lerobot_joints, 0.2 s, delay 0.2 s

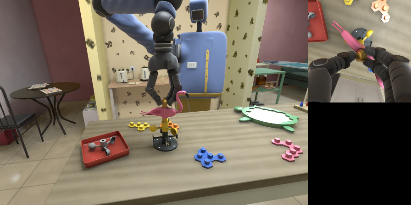R joints 126 34 -118 101 -79 28 34, 774 -206 201, 0 0 -100, -49 87 0, 16, tips 0 -19 176, 15 19 178, -15 19 178. Torso joints 787. Camera 1355 -154 403, -93 -14 -34, -14 99 -4
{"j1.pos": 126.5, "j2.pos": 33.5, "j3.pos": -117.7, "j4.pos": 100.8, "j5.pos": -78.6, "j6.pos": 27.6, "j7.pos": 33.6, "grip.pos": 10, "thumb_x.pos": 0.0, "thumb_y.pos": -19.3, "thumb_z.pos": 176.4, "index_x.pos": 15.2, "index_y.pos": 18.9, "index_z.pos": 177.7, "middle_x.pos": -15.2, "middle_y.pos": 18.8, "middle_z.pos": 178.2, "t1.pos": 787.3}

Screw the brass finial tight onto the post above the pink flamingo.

{"j1.pos": 126.2, "j2.pos": 33.6, "j3.pos": -117.0, "j4.pos": 100.9, "j5.pos": -79.5, "j6.pos": 27.4, "j7.pos": 78.7, "grip.pos": 1, "thumb_x.pos": 0.0, "thumb_y.pos": -4.0, "thumb_z.pos": 169.8, "index_x.pos": 15.2, "index_y.pos": 8.5, "index_z.pos": 174.2, "middle_x.pos": -15.2, "middle_y.pos": 6.1, "middle_z.pos": 173.4, "t1.pos": 786.5}
